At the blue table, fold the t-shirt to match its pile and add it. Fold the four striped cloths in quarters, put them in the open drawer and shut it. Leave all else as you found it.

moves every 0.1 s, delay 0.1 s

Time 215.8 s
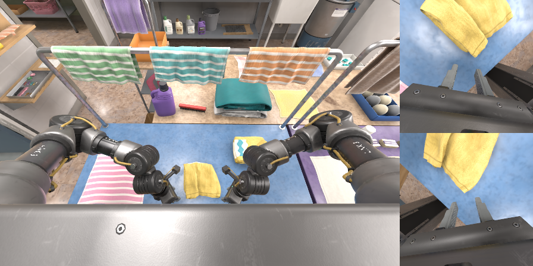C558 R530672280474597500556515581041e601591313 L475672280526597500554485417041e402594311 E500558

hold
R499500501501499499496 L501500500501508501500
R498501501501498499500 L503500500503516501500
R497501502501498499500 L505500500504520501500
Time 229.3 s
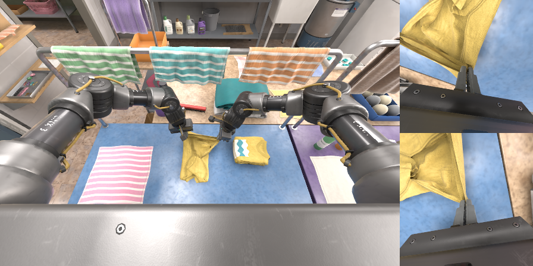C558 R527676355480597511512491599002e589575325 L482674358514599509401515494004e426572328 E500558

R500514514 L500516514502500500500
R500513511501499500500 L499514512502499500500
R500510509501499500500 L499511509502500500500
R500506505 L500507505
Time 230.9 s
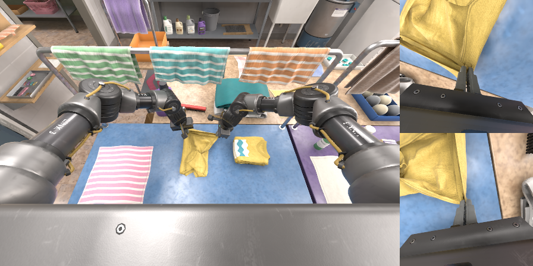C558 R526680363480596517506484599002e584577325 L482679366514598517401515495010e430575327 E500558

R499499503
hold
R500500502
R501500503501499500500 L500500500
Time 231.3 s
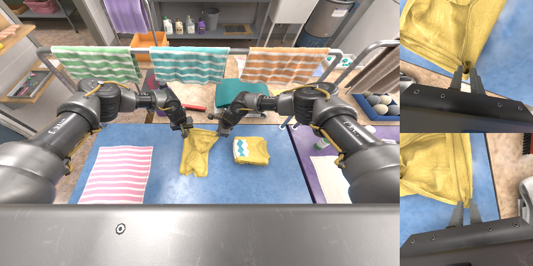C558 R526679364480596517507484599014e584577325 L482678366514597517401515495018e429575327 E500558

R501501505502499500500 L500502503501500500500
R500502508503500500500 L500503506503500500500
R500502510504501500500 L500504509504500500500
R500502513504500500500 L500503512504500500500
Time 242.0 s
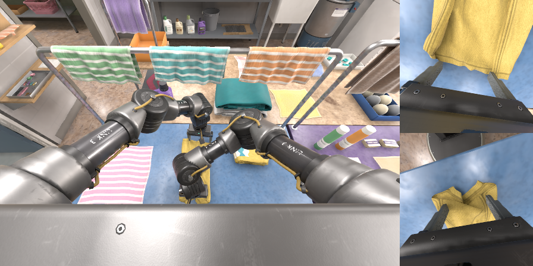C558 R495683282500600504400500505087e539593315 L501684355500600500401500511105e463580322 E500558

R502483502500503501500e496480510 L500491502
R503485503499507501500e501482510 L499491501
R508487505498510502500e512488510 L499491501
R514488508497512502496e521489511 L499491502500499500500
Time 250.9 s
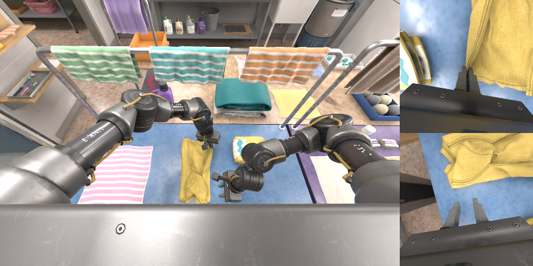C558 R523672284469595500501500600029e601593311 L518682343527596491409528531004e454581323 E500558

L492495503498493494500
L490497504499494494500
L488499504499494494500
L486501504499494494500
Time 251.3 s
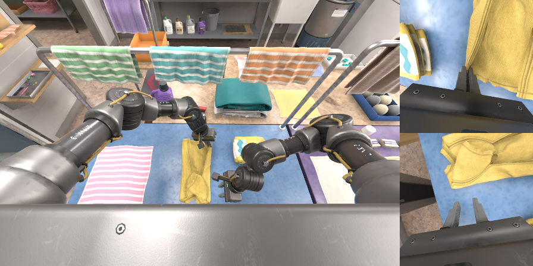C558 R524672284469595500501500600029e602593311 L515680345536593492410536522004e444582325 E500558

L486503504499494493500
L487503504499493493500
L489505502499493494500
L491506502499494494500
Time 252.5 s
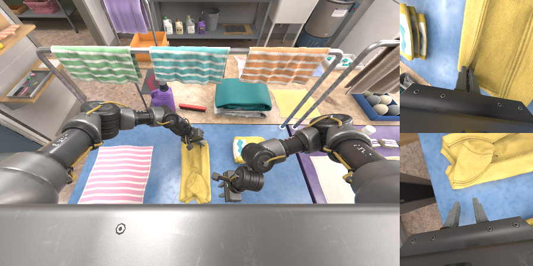C558 R524672284469595500501500600029e601593311 L506683347553585498415553504004e425589321 E500558

hold
hold
hold
hold
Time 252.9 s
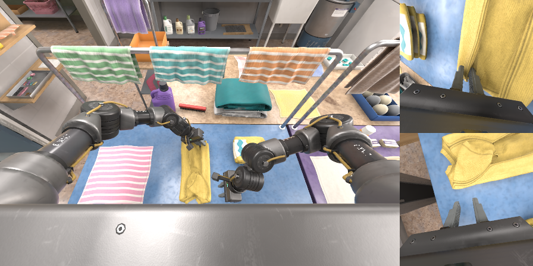C558 R524672284469595500501500600029e602593311 L506683347553585498415553504014e425589321 E500558

hold
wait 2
L497499500
L493497500
L489495500
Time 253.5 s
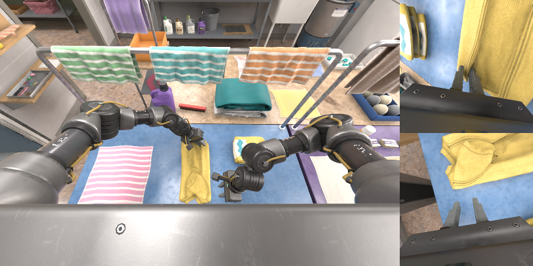C558 R524672284469595500501500600029e601593311 L505683347553585498415553504014e424589321 E500558

L487494500
L486493499
L484492498
L483489496499498501500
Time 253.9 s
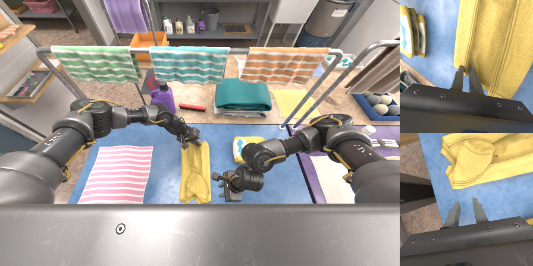C558 R524672284469595500501500600029e602593311 L500680347553585498415553504014e419588321 E500558

L482487494498495501500
L483486491496491501500
L482487488494487502500
L481490486493486502500
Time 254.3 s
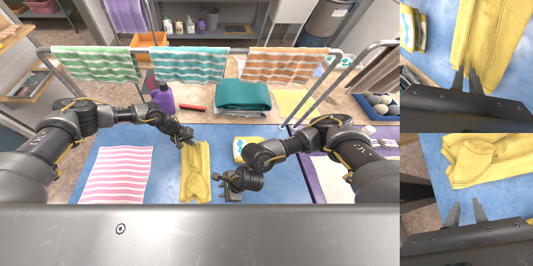C558 R524672284469595500501500600029e602593311 L493675344552585500415552494014e410585320 E500558

L481493485493485502500
L480496482493485502516
L480496480493485502500
L480497476493486502500e477498489
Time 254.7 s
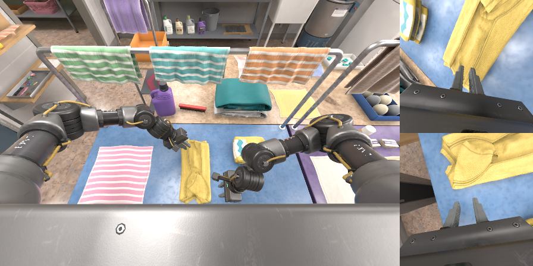C558 R524672284469595500501500600029e602593311 L485672338549587502417548471014e400584316 E500558

L480497474493485502500
L481497472493485502500
L482498471493485502500
L484498470493485502500
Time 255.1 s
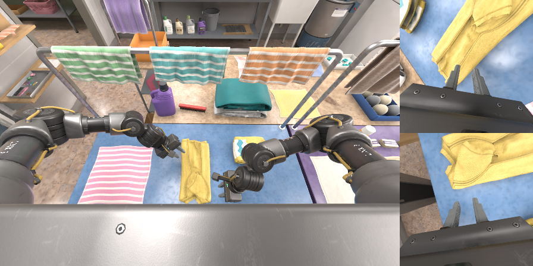C558 R524672284469595500501500600029e602593311 L477671327546589504424541449030e390585311 E500558

L487499469493485502500
L490499471493486502500
L493500471493486502500
L496500472493485503500
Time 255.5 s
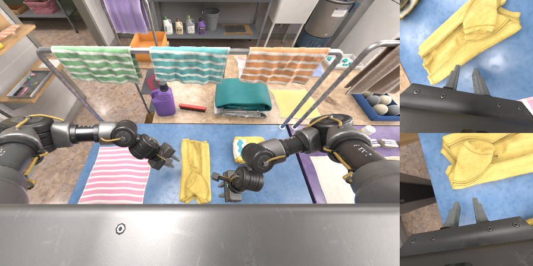C558 R524672284469595500501500600029e602593311 L471670315543590504436533431030e384586305 E500558

L496501472493485503500
L497501473493485502500
L497501474493485502500e500504497
L497501475493485502500
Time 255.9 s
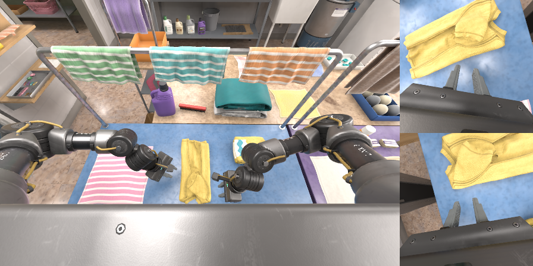C558 R524672284469595500501500600029e601593311 L470671303539592504452524416030e382589302 E500558

L498501476493486502500
L498501477493486502500
L499501478493485502500
L499501480493485502500
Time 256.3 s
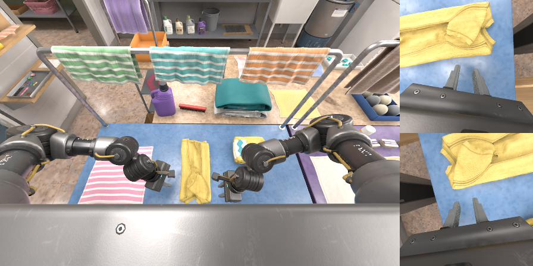C558 R524672284469595500501500600029e602594311 L469671294535594503470514406030e383591301 E500558

L499501482493485503500
L500501484493485503500
L500501486493485502500
L500501490494489502500
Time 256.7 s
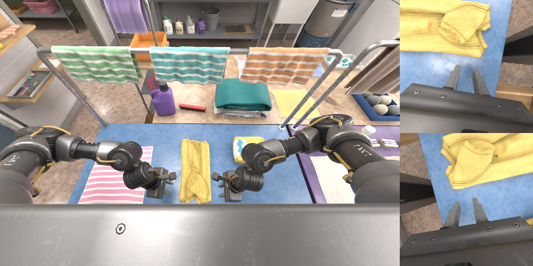C558 R524672284469595500501500600029e602594311 L469672286532595501491504400030e386594301 E500558

L500501494497494501500
hold
hold
hold
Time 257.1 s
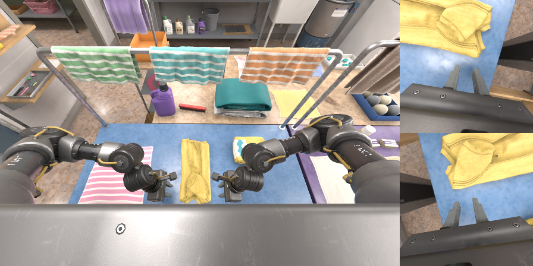C558 R524672284469595500501500600029e602594311 L469672284530595500499500400030e387595301 E500558

R496500498501500499506 L504500499501501501506
R492501496 L508501497
R489502495502500498500 L511502495502500502500
R487504494502501497500 L513503494
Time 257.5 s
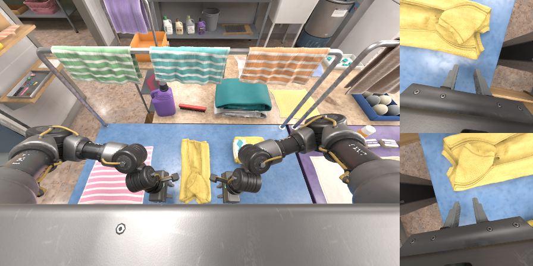C558 R521672283470595501501499600035e598594312 L471672283529596501499501400036e390596303 E500558

R485505493 L515505494502500502500
R485506493501500498500 L514507494502500502500e528508510
R487508494502500498500 L513508494502500502500e526508508
R487509494502500498500 L512509496502500502500e523508504
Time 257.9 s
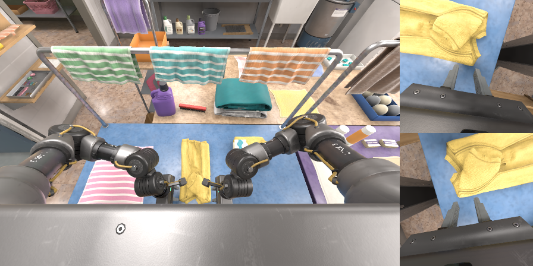C558 R516674280473596504501496600035e587597314 L476674281527596503499504400036e400599306 E500558

R489511495502500497500 L510511496501500502500
R491512497 L508512497502500502500
R493513497502500498500 L506513498502500502500
R495513498502500498500 L505513499502500502500
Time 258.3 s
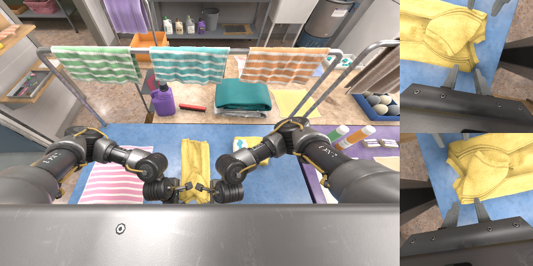C558 R512679278476597506501494600035e578601313 L480679280524597506499506400036e408603307 E500558

R497512498502500498500 L503512498501500502500
R498510499501501498500 L502510499502500502500
hold
R499501500501500499500
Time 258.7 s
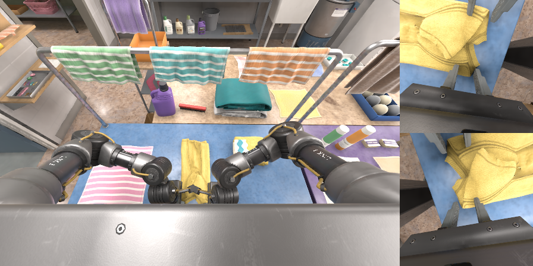C558 R510684278479597508502492600035e574604311 L481684279521597508498509400036e411606305 E500558

hold
R500500500500500500500
hold
L500500500
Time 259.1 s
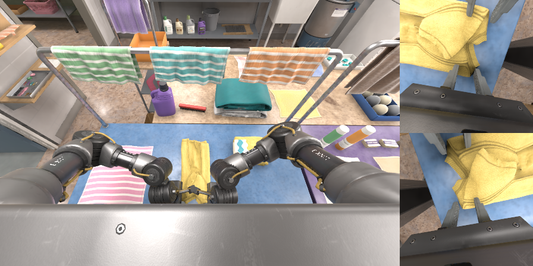C558 R510684278480597509501491600035e573604311 L482684279521597508498509400036e411607305 E500558

hold
L500501500
R500502500e499498502 L499502499
R500503500e500499501 L499503499
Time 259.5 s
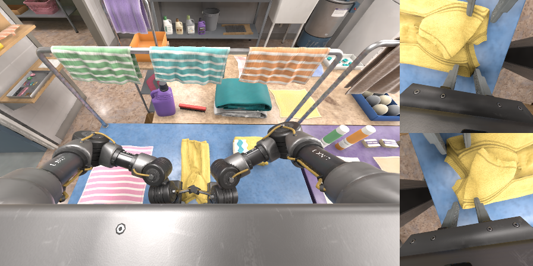C558 R510684278479597509502491600035e573604311 L481684279521597508499509400036e411607305 E500558

R500503500 L499504499
R501502500 L500503499
hold
hold
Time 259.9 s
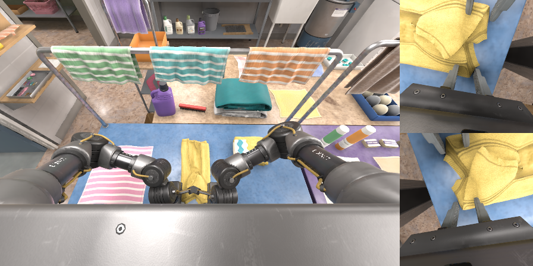C558 R510685278479597509502491600035e573604311 L481685279521597508498509400036e410608304 E500558

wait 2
R499501500 L500501500
R499502500
R499502500 L500502500
R500502500 L501502500
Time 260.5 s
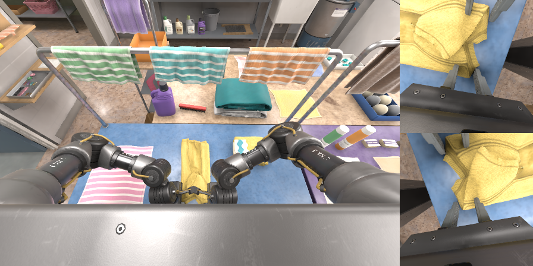C558 R510685278479597509502491600035e574604311 L481685279521597508498509400036e410608304 E500558

R500503500 L501503500
hold
hold
R500503500500500500496 L501502500500500500495
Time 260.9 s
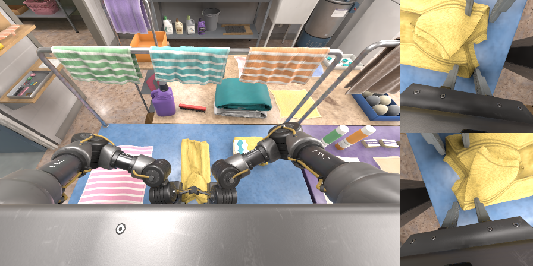C558 R510686278479597509501491600035e574605311 L481686279521597508498509400036e410608304 E500558

R500502501 L501502501
R500502502500500500496 L500501501
R500502503 L500501502
R500502502500500500496 L500501502499500500495
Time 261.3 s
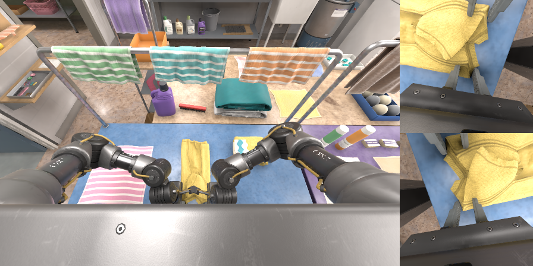C558 R510686278479597509501491600029e574605311 L481686279521597509498509400031e410608304 E500558

R500501502 L500502502
R500502502500500500496 L500502502500500500495
L500502502
R500502502500500500496 L500502501500500500495
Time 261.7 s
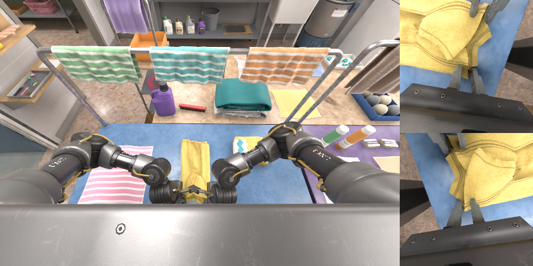C558 R510686279479597509501491600021e574604311 L481686280521597508499509400021e410608304 E500558

L500502502
R500502502499500500496 L500502502499500500495
hold
R500502502500500500497 L500502501499500500497
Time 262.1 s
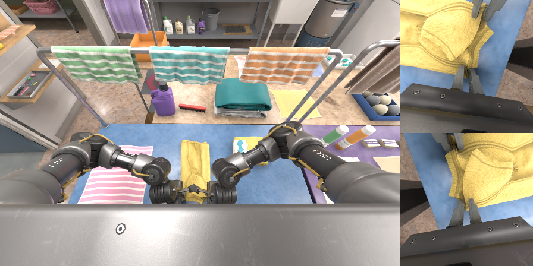C558 R510686280479597509501491600013e574604311 L482686281521597509499509400012e410607304 E500558

hold
R500502501500500500497 L500502501500500500497
hold
R501502500499500500497 L499502500500500501497
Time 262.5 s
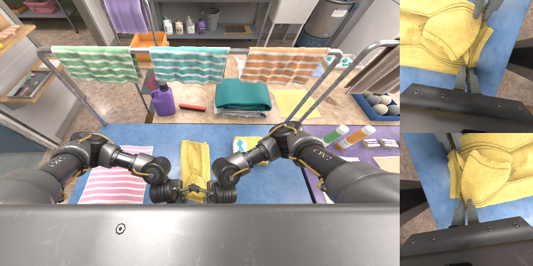C558 R510686280479597509501491600007e574604312 L482686281522597508499509400006e410607304 E500558

hold
hold
R500502500
hold
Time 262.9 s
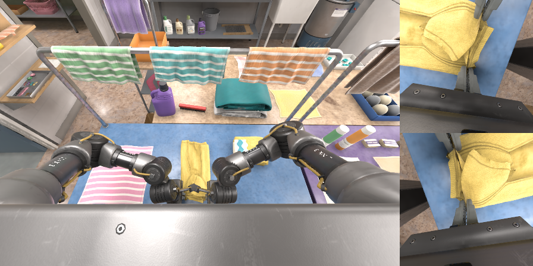C558 R510686280479597509501491600004e575604312 L481685281521597509499509400004e410607304 E500558

R500502500500500500506 L500502500499500500505
hold
hold
R501496500 L499496500
R501490501 L499490501
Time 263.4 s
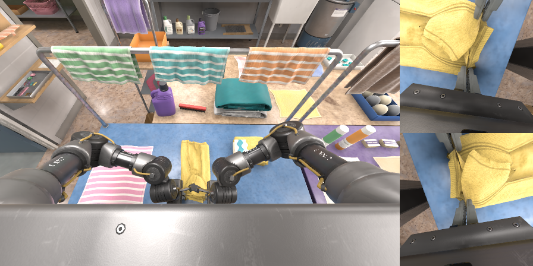C558 R510685280479597509501491600004e575604312 L481685281521597508499508400004e410607305 E500558

R500486503 L500487502
R499486504 L501486503
R499486504 L500486505
R500485506499500499500 L500485507499500500500
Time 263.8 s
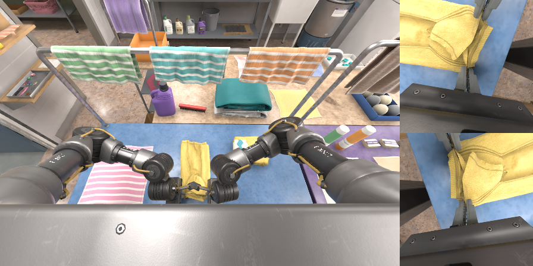C558 R510680281479597509501491600004e573601314 L481680282521597508499508400004e412605307 E500558

R500485509498500499500 L500485509
R500485512497500500500 L500484511498500500500
R500484515497500500500 L500484514497501500500
R500484518497500500500 L500484518496500500500
